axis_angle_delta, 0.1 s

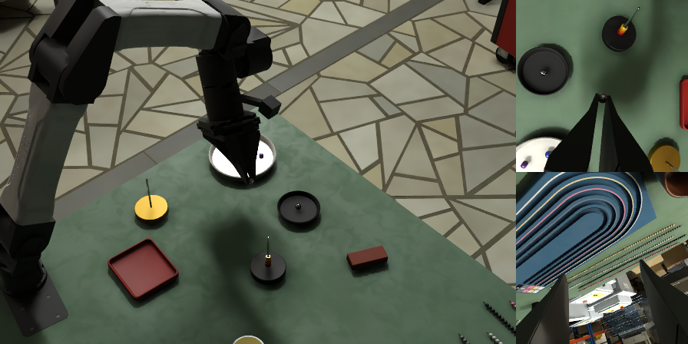R 316 -307 130, 59 3 -81, 22 95 20, 75. L 421 225 97, -10 -51 -85, -99 8 7, 9. Camera 27 -423 898, 37 58 -72, 85 -53 0

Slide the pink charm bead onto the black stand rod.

right rotation: 0.03 0.20 0.98 0.1
left position: -1.1 -3.3 1.0; rotation: -0.94 -0.07 -0.34 12.6; gripper: 0.0
